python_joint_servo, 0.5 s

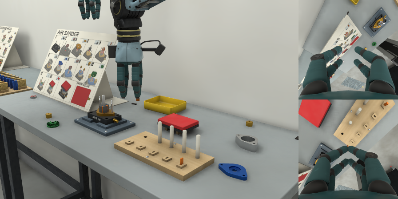R joints 71 58 -109 133 -123 73 42, 292 -178 1032, 0 -1 -100, -77 -64 0, 0, tips 19 -7 130, 19 6 131, -19 5 131, -19 -6 131. L joints 101 54 -100 112 -85 87 -82, 442 201 1215, 0 0 -100, -76 -65 0, 28, tips 18 22 131, 19 -22 131, -19 -22 131, -19 22 131. Torso joints 932. Base. Camera -238 -785 1258, 67 68 -29, 71 -70 -1
right.servo_j([1.247, 1.017, -1.911, 2.329, -2.149, 1.276, 0.738])
right.gripper.move(0.000)
right.move_thumb(0.019, -0.007, 0.130)
right.move_index(0.019, 0.006, 0.131)
right.move_middle(-0.019, 0.005, 0.131)
right.move_ring(-0.019, -0.006, 0.131)
left.servo_j([1.760, 0.945, -1.738, 1.958, -1.479, 1.515, -1.438])
left.gripper.move(0.028)
left.move_thumb(0.018, 0.022, 0.131)
left.move_index(0.019, -0.022, 0.131)
left.move_middle(-0.019, -0.022, 0.131)
left.move_ring(-0.019, 0.022, 0.131)
torso.move(0.932)
base.move(0.000, 0.000, 0.000)

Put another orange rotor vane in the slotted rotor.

right.servo_j([1.171, 0.698, -1.769, 2.172, -2.098, 1.392, 1.290])
right.move_thumb(0.019, 0.003, 0.126)
right.move_index(0.019, -0.009, 0.122)
right.move_middle(-0.019, -0.010, 0.122)
right.move_ring(-0.019, 0.010, 0.123)
left.servo_j([1.760, 0.946, -1.738, 1.959, -1.478, 1.515, -1.438])
left.move_thumb(0.019, 0.022, 0.130)
left.move_middle(-0.019, -0.023, 0.131)
left.move_ring(-0.019, 0.023, 0.131)
